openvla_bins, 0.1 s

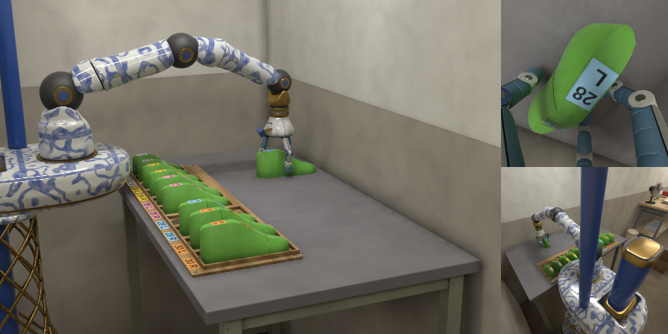R 87 -10 2156, 1 96 27, -38 -24 89, 59, tips 0 -64 146, 21 13 147, -21 12 147. Base. Camera 1456, -2 -96 -27

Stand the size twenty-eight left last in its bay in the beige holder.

128 128 128 128 128 128 103 128 135 128 128 128 128 128 128 128 128 128 128
